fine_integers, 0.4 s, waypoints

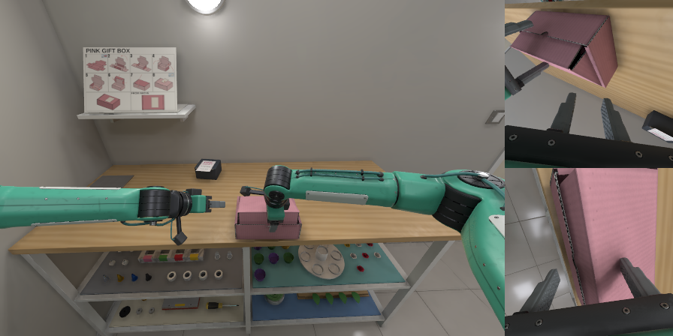R 628 -35 111, 36 3 -93, 93 7 36, 85. L 615 150 167, 64 -54 -54, 38 84 -39, 36. Base. Head 3 30. Camera 146 6 585, 86 5 -50, 5 -100 0
62828,-3471,11128,19483,21032,4019,8483,61484,14998,16703,2430,22134,-6767,3600,0,0,0,540,5219

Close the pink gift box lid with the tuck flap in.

61722,-3550,9801,20854,22622,1210,9829,61487,14967,16619,2436,22145,-6761,3600,-2,-6,-4,595,5237
